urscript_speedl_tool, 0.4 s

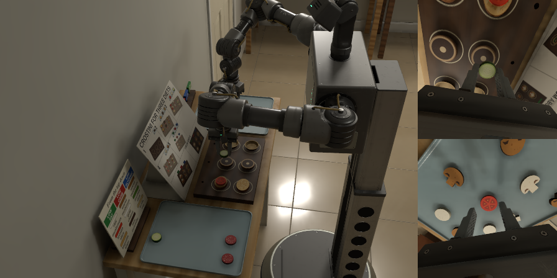R 37 1291 1756, 0 100 0, -80 0 59, 47. L -7 1268 1404, -1 100 -1, -98 -1 21, 33. Base. Camera 1346, -3 65 76, 100 5 0

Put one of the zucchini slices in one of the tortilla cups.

speedl(in_tool([-0.006, 0.002, 0.020, 0.00, 0.00, 0.00]), a=5) # right
rq_move(147) # right
speedl(in_tool([-0.205, -0.022, 0.021, 0.00, 0.00, 0.00]), a=5) # left
rq_move(180) # left
set_base([0.000, 0.000, 0.000])
